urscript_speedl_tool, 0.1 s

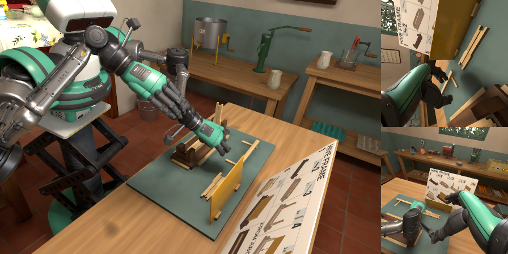R -42 296 575, 34 87 36, 82 -9 -57, 96, tips 15 -12 123, 21 106 124, 4 106 125, -13 107 122, -28 104 102. L 133 532 692, 37 80 47, -79 0 61, 40, tips 15 -19 124, 24 -74 126, 6 -74 125, -10 -40 66, -21 -39 60. Base. Camera 629, 4 54 84, 100 -7 0

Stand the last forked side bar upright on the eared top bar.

speedl(in_tool([0.000, 0.000, 0.000, 0.00, 0.00, 0.00]), a=5) # right
rq_move(0) # right
set_thumb([0.000, 0.000, 0.000]) # right
set_index([0.000, 0.000, 0.000]) # right
set_middle([0.000, 0.000, 0.000]) # right
set_ring([0.000, 0.000, 0.000]) # right
set_little([0.000, 0.000, 0.000]) # right
speedl(in_tool([0.149, -0.043, -0.032, 0.02, 0.77, -0.02]), a=5) # left
rq_move(148) # left
set_thumb([0.000, 0.000, 0.000]) # left
set_index([0.000, 0.000, 0.000]) # left
set_middle([0.000, 0.000, 0.000]) # left
set_ring([0.000, 0.000, 0.000]) # left
set_little([0.000, 0.000, 0.000]) # left
set_base([0.000, 0.000, 0.00])
